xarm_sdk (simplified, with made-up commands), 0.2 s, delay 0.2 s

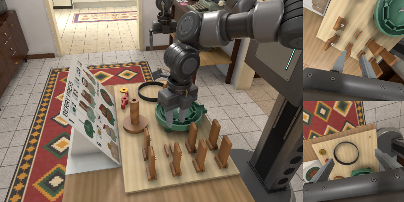R 486 -333 233, 0 0 -100, -100 0 0, 110. L 566 180 206, 0 -1 -100, -93 -36 0, 38. Base. Camera 741 681 672, -15 -79 -60, -98 19 1
right.set_servo_cartesian([485.9, -332.5, 232.6, 179.8, 0.0, -89.9])
right.set_gripper_position(850)
left.set_servo_cartesian([565.8, 180.4, 205.8, 179.8, -0.3, -69.2])
left.set_gripper_position(293)
base.move(0.0, 0.0, 0.0)

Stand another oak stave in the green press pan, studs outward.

right.set_servo_cartesian([485.9, -333.1, 232.6, 179.8, 0.0, -89.9])
left.set_servo_cartesian([566.7, 225.3, 162.2, 179.9, 0.0, -89.3])
